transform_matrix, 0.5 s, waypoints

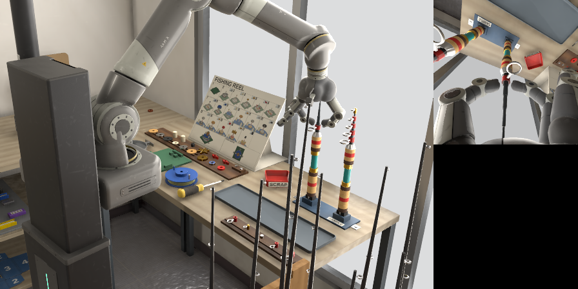R 680 -221 290, 25 5 -97, -29 96 -3, 21, tips 0 -23 158, 30 114 166, 0 20 160, -30 112 166. Base. Camera -612 -1038 856, 66 64 -39, 70 -71 1
matrix: -0.923 -0.290 0.252 0.680 -0.287 0.957 0.050 -0.221 -0.256 -0.026 -0.966 0.290; gripper: 0.021; thumb: 0.000 -0.023 0.158; index: 0.030 0.114 0.166; middle: 0.000 0.020 0.160; ring: -0.030 0.112 0.166
base: 0.000 0.000 0.000

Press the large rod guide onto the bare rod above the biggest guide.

matrix: -0.923 -0.290 0.252 0.670 -0.287 0.957 0.051 -0.224 -0.256 -0.026 -0.966 0.302; thumb: 0.000 -0.024 0.158; index: 0.030 0.121 0.160; ring: -0.030 0.124 0.158
